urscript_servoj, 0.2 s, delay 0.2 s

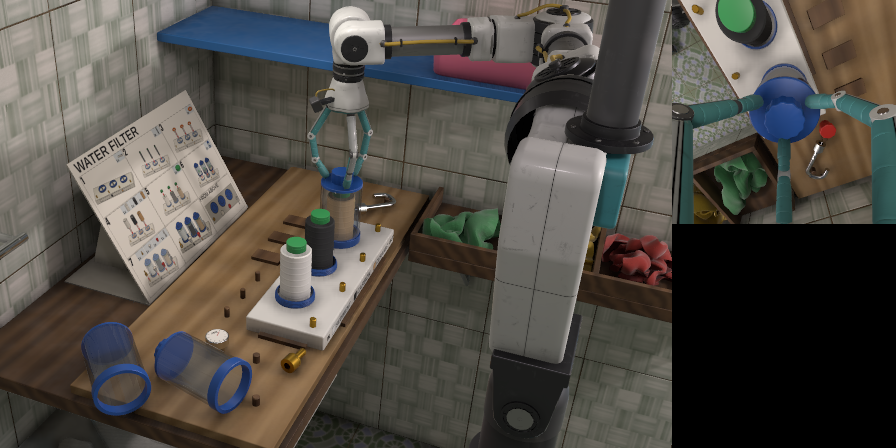R joints 58 85 -62 109 85 -86 79, 452 -537 978, 0 0 -100, 57 -82 0, 52, tips 0 -32 200, 28 17 199, -28 16 199. Torso joints 430. Base. Camera -25 841 1702, 29 -82 -50, -93 -36 5
servoj([1.0130, 1.4781, -1.0897, 1.9017, 1.4904, -1.5056, 1.3723])
rq_move(179)
set_thumb([0.000, -0.032, 0.200])
set_index([0.028, 0.017, 0.199])
set_middle([-0.028, 0.016, 0.199])
set_torso([0.430])
set_base([0.000, 0.000, 0.0000])

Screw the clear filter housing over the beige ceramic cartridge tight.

servoj([1.0607, 1.4777, -1.1403, 1.8952, 1.4980, -1.5037, 0.3434])
set_index([0.028, 0.016, 0.199])
